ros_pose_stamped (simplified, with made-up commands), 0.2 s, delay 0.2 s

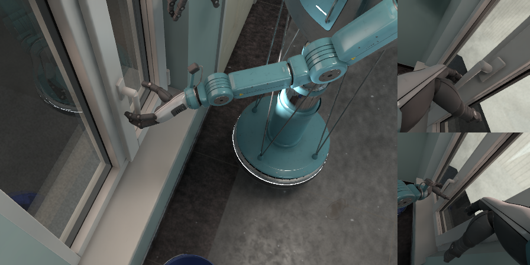R 452 -62 1163, 0 0 -100, 100 0 0, 96, tips 15 -12 123, 21 106 124, 4 106 125. L 664 53 1013, 63 -75 -21, -71 -66 22, 82, tips 15 2 125, 21 -95 125, 4 -95 125. Camera 765 647 1935, -21 -42 -88, -92 38 3
right_pose: {position: {x: 0.4519, y: -0.0621, z: 1.1633}, orientation: {x: -0.707, y: -0.707, z: 0.000, w: 0.000}}
right_gripper: {position: 0.0960}
right_thumb: {thumb_x: 0.0150, thumb_y: -0.0120, thumb_z: 0.1231}
right_index: {index_x: 0.0212, index_y: 0.1056, index_z: 0.1243}
right_middle: {middle_x: 0.0040, middle_y: 0.1063, middle_z: 0.1253}
left_pose: {position: {x: 0.6641, y: 0.0528, z: 1.0135}, orientation: {x: 0.737, y: -0.245, z: 0.537, w: 0.330}}
left_gripper: {position: 0.0820}
left_thumb: {thumb_x: 0.0152, thumb_y: 0.0019, thumb_z: 0.1248}
left_index: {index_x: 0.0212, index_y: -0.0952, index_z: 0.1253}
left_middle: {middle_x: 0.0042, middle_y: -0.0950, middle_z: 0.1253}

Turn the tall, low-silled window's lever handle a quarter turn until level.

left_pose: {position: {x: 0.6552, y: 0.0460, z: 1.0148}, orientation: {x: 0.737, y: -0.234, z: 0.534, w: 0.343}}
left_thumb: {thumb_x: 0.0153, thumb_y: 0.0021, thumb_z: 0.1248}
left_index: {index_x: 0.0211, index_y: -0.0948, index_z: 0.1256}
left_middle: {middle_x: 0.0042, middle_y: -0.0958, middle_z: 0.1253}
